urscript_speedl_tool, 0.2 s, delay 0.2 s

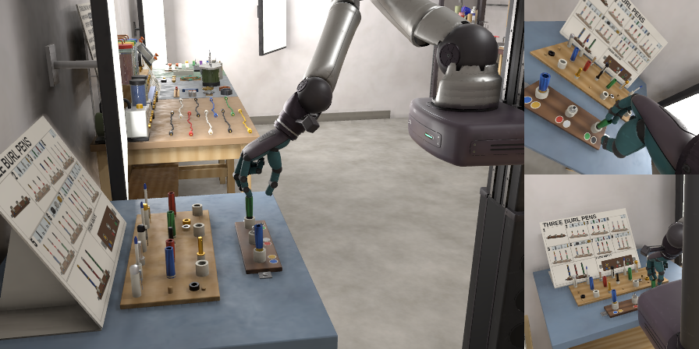R -14 416 1126, -5 100 1, -99 -5 -14, 29, tips 15 25 124, 24 69 126, 6 69 125, -10 40 66, -21 39 59. Base. Camera 514, 0 32 95, 100 1 0

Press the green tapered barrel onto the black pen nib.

speedl(in_tool([0.065, 0.093, -0.079, -0.03, 0.01, -0.08]), a=5)
rq_move(175)
set_thumb([0.000, 0.000, 0.000])
set_index([-0.005, -0.008, -0.007])
set_middle([0.002, -0.009, -0.005])
set_ring([0.000, 0.000, 0.000])
set_little([0.000, 0.000, 0.000])
set_base([0.000, 0.000, 0.00])
